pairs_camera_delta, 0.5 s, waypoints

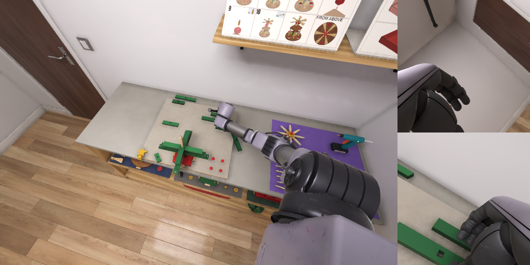R 129 -106 1035, -13 50 86, 27 -81 52, 32, tips 15 23 124, 23 70 125, 5 71 125, -11 40 66, -27 38 59. L -422 436 374, -64 16 76, 57 76 32, 42, tips 15 -18 124, 23 -76 125, 5 -75 125, -13 -76 122, -34 -76 109. Base. Head -60 58. Camera 894, 0 -54 -84

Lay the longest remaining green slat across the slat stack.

R: position x=+1 y=+22 z=+40 rotation rx=+0.1 ry=+0.1 rz=-0.1 grip=+1 thumb thumb_x=+0 thumb_y=+0 thumb_z=+0 index index_x=+0 index_y=+0 index_z=+0 middle middle_x=+0 middle_y=+0 middle_z=+0 ring ring_x=+0 ring_y=+0 ring_z=+0 little little_x=+0 little_y=+0 little_z=+0 | L: position x=+0 y=+0 z=+0 grip=-1 thumb thumb_x=+0 thumb_y=+0 thumb_z=+0 index index_x=+0 index_y=+0 index_z=+0 middle middle_x=+0 middle_y=+1 middle_z=+0 ring ring_x=+0 ring_y=+0 ring_z=+0 little little_x=+0 little_y=+0 little_z=+0 | base forward=+0 left=+0 turn_left=+0.0
